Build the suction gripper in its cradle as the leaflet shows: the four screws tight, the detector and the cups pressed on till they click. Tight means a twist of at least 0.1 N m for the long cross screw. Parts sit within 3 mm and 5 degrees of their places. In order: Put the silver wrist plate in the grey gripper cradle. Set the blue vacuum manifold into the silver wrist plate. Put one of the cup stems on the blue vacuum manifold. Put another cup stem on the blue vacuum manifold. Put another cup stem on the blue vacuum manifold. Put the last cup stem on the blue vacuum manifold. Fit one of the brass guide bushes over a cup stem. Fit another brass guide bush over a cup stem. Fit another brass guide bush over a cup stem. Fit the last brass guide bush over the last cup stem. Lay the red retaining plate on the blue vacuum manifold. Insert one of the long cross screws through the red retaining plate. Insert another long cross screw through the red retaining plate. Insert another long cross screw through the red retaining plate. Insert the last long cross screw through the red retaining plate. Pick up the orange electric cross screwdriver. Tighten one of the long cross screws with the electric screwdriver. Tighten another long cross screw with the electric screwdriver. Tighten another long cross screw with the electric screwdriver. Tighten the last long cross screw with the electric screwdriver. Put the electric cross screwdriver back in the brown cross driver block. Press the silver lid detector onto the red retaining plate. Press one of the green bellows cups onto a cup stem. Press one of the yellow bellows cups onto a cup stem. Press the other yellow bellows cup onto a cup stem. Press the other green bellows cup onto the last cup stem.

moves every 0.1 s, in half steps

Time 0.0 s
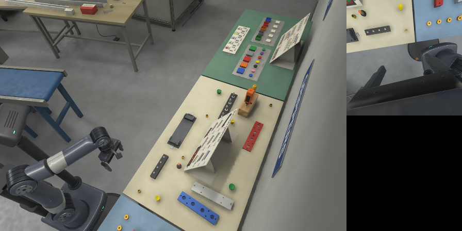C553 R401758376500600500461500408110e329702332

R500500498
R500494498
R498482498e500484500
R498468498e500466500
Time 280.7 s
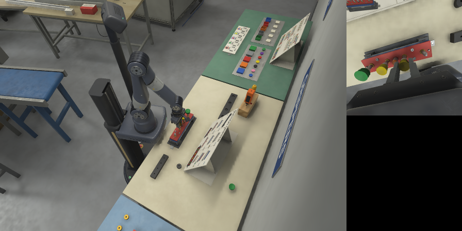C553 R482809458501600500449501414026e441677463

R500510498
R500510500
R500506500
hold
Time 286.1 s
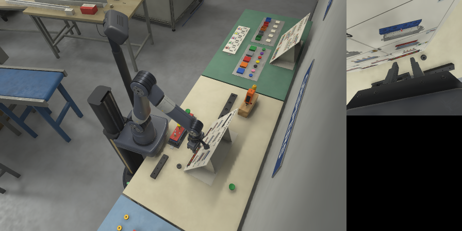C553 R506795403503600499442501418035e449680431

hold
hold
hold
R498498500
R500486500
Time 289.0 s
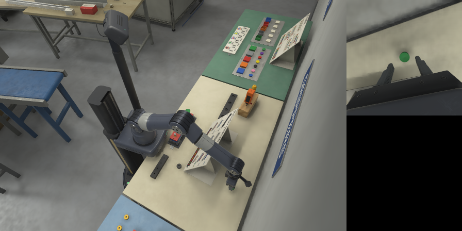C553 R555819358507600496449500414061e490718400

R500526500
R498514502
R498506502
R498502500
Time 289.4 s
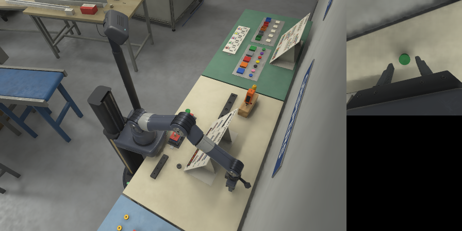C553 R555823358507600496449500414061e491720400

hold
hold
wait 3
R496498502
hold
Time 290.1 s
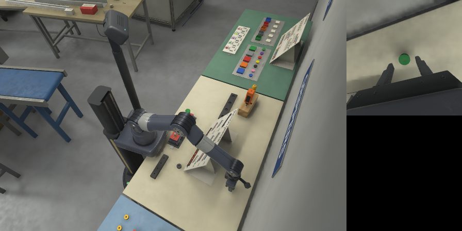C553 R555823358507600496449500414061e491720400

hold
R498498500
hold
R498500500
R498512500
R500526500500498500488
R500538500
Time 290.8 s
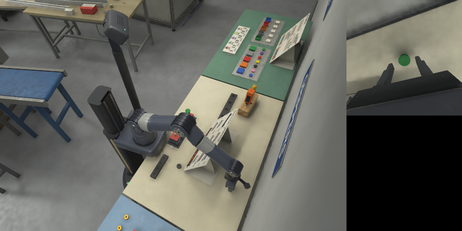C553 R555826358507600496449500414057e492722399

R498542500
R498532500
R498516500
R498506500
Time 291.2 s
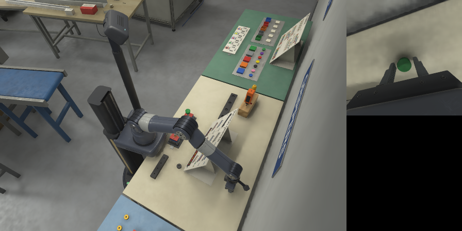C553 R555833358507600496449500414049e493725398

hold
hold
R498498500500500498460
R498498500500500498460
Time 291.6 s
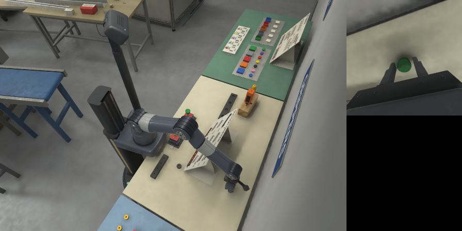C553 R555833358507600496449500414048e493725398

R498498500500500500460
R498498500500500500464
hold
hold
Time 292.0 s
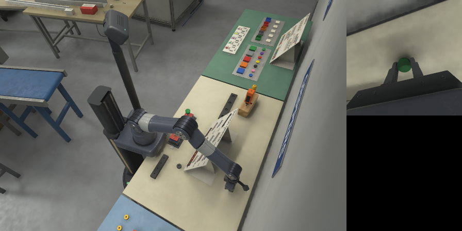C553 R555833358508600496449501414034e493725398

R498484500500502500500
R498464502500504500500
R496434504500508500500
R497410506500514500500
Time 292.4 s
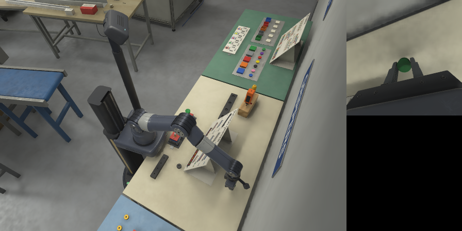C553 R554823359508600495445500416034e491721399

R493396511500520500500
R490394515500522502500
R488392521500522502500
R485392528500522500500
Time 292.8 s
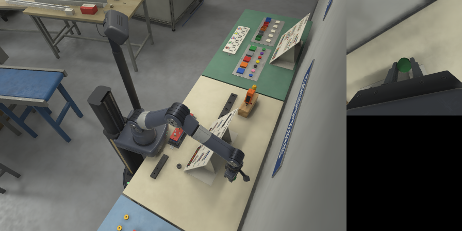C553 R553800363507600494432500426034e485709405

R478396533500520500500
R472400537502518500500
R469404542502518500500
R463408546500518500500
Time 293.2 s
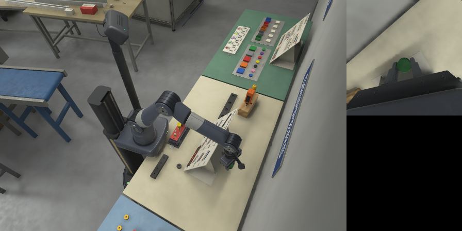C553 R547779371506600494423501437034e475696413

R454414552500516502500
R446420558500514502500
R441430561500514500500
R435440566500514500500
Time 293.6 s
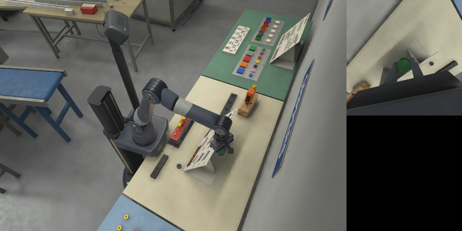C553 R537765382506600493417501444034e461685423

R428454571502514500500
R424468575502512502500
R424484577500512502500
R424498577500512502500
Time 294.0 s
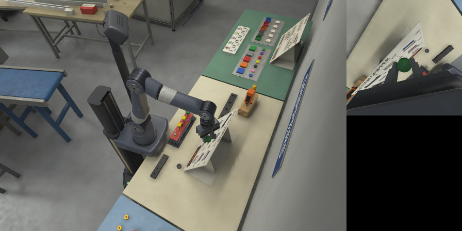C553 R519758400505600492411500454034e444678434

R424514579502512500500
R426526579502510500500
R432536576500510500500
R436544574500510502500
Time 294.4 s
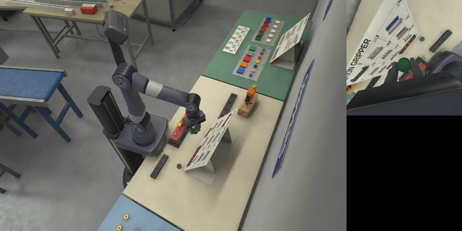C553 R504764417504600492408501461034e427676441

R435552570502510502500
R437558566502508500500
R437562564502508500500
R436566560502508500500
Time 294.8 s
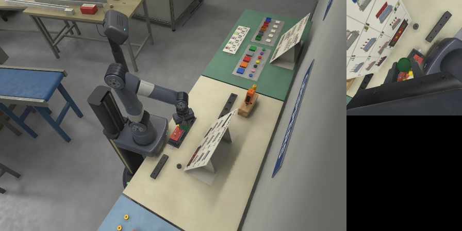C553 R490777431503600492405501468034e417676443

R438570553502508500500
R439574549500508500500
R444574543500506500500
R450574534502506500500
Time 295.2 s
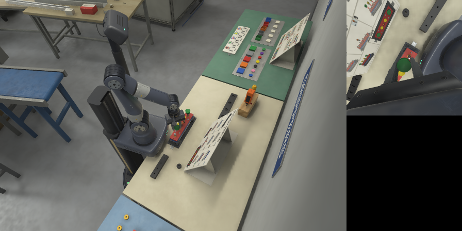C553 R477794441503600491404501473034e415676441

R466566522
R481556512502502500500
R491544505
R496532502500502500500
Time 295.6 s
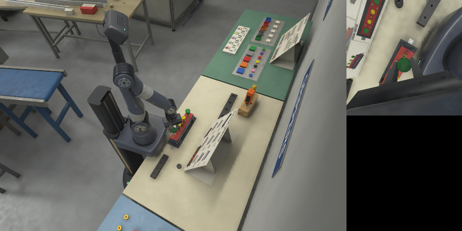C553 R474805444503600492403501475034e426676442

R500518500
R500508498
hold
hold
hold
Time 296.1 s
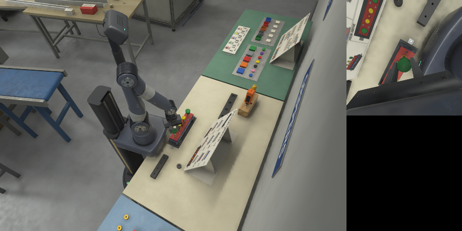C553 R474807444503600492403501475034e430676443

hold
hold
R502502498
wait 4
R502500500
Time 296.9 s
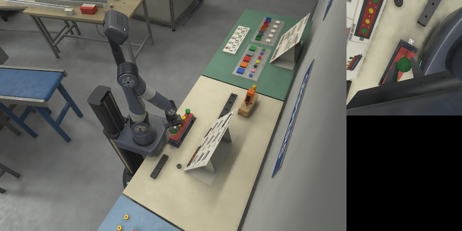C553 R474807444503600492403501475034e430676443

R502504502
R502506502
R500508500
R500510498
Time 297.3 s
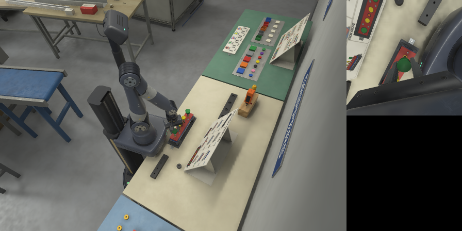C553 R474808444503600492403501475034e433676443

R500510498
R500510500
R500510500
hold
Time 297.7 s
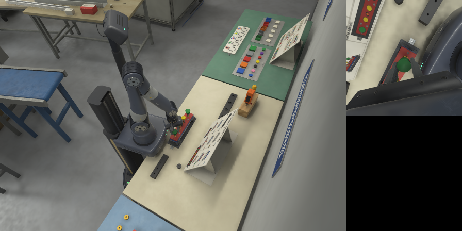C553 R474810444503600492403501475034e436676444

hold
R500500498
R500498498
hold
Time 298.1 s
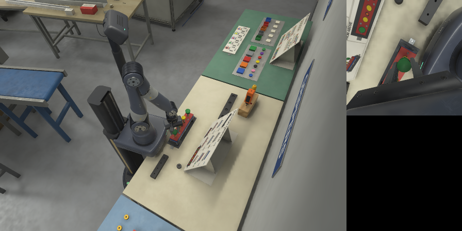C553 R474810444503600492403501475034e436676444

hold
hold
R500498500500500500515
R500498500500500500509
R500498498
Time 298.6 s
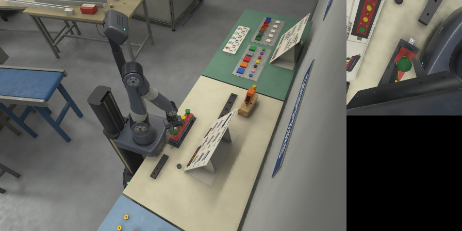C553 R474810444503600492403501475043e436676444

hold
R500492498
R500478500
R498454500500500500540
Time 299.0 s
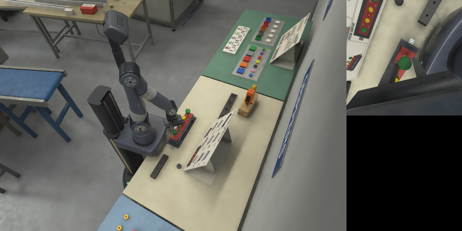C553 R475808444503600492403501475043e432676443

R498428498500500500540
R500412498500500500540
R500410498500500500540
R500422498500500502540
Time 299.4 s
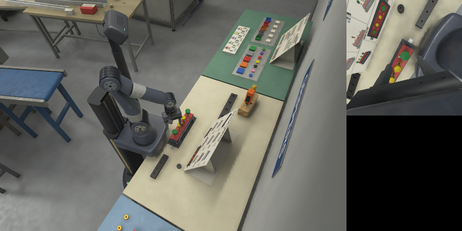C553 R474791444503600492403501475071e410677440

R500438498500500502534
R500456500
R500474500
R502488498
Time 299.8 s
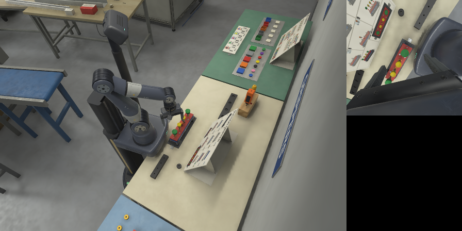C553 R474780444503600492403501475105e401679439

hold
R500500498
hold
hold
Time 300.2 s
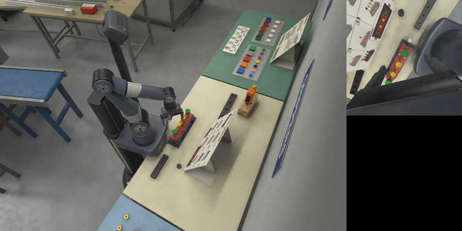C553 R474780444502600492403500475105e401679439

hold
hold
hold
hold
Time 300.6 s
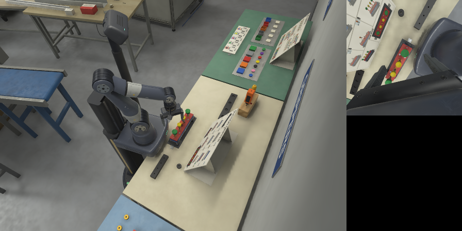C553 R474780444502600492403500475105e401679439

done
